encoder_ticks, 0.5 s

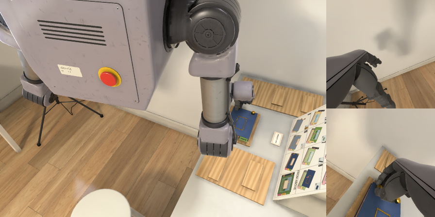R joints -7 7 89 -1 -45 15, 434 -337 782, 0 1 -100, 98 -19 0, 7, tips 16 37 123, 21 58 125, 5 59 125, -12 43 55, -28 40 51. L joints 0 21 100 19 -62 4, 487 384 892, 0 0 -100, -100 0 0, 96, tips 15 12 123, 26 -105 124, 5 -106 125, -16 -106 122, -40 -102 103. Torso joints 644. Base. Camera -405 -270 1619, 65 23 -73, 28 -96 -5
1965,2129,3056,2033,1535,2219,7,16,37,123,21,58,125,5,59,125,-12,43,55,-28,40,51,2046,2287,3183,2264,1344,2093,96,15,12,123,26,-105,124,5,-106,125,-16,-106,122,-40,-102,103,644,0,0,2048

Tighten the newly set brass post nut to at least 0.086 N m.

1965,2131,3055,2034,1534,2217,12,16,33,123,22,61,125,5,62,125,-12,42,56,-28,40,51,2046,2288,3183,2264,1344,2094,96,15,12,123,26,-105,124,5,-106,125,-16,-106,122,-40,-102,103,644,0,0,2048
